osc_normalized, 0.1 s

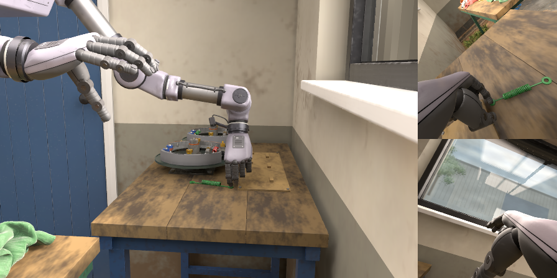R 381 -255 310, 70 26 -67, 71 -17 68, 96, tips 15 -12 123, 26 105 124, 5 106 125, -16 106 122, -40 102 103. L 524 260 16, 4 26 -97, 2 97 26, 8, tips 15 -30 124, 22 -62 125, 5 -43 74, -11 -40 66, -27 -37 60. Base. Camera 572 -828 346, -11 98 -19, 99 11 0

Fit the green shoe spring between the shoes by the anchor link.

[0.000, 0.000, 0.000, 0.000, 0.000, 0.000, -1.00, 0.000, 0.000, 0.000, 0.000, 0.000, 0.000, 0.000, 0.000, 0.000, 0.000, 0.000, 0.000, 0.000, 0.000, 0.000, 0.010, -0.048, 0.000, 0.000, 0.000, 0.000, 0.73, 0.000, 0.000, 0.000, 0.000, 0.000, 0.000, 0.000, 0.000, 0.000, 0.000, 0.000, 0.000, 0.000, 0.000, 0.000, 0.000, 0.000, 0.000]
